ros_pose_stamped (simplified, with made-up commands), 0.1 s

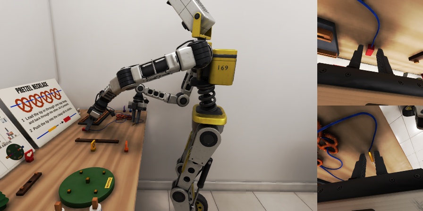R 407 -46 803, 6 27 -96, -98 20 0, 21. L 626 131 804, 48 17 -86, -32 95 0, 33. Base. Camera 44 951 1208, 20 -94 -27, -98 -22 4
right_pose: {position: {x: 0.4070, y: -0.0460, z: 0.8027}, orientation: {x: -0.626, y: 0.768, z: 0.086, w: 0.106}}
right_gripper: {position: 0.0208}
left_pose: {position: {x: 0.6259, y: 0.1315, z: 0.8040}, orientation: {x: -0.156, y: 0.951, z: 0.044, w: 0.262}}
left_gripper: {position: 0.0325}
base: {forward: 0.0000, left: 0.0000, turn_left: 0.000}

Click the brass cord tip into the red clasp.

right_pose: {position: {x: 0.4074, y: -0.0441, z: 0.7944}, orientation: {x: -0.627, y: 0.767, z: 0.085, w: 0.105}}
left_pose: {position: {x: 0.6308, y: 0.1326, z: 0.7962}, orientation: {x: -0.157, y: 0.951, z: 0.043, w: 0.263}}
base: {forward: 0.0001, left: 0.0000, turn_left: 0.000}
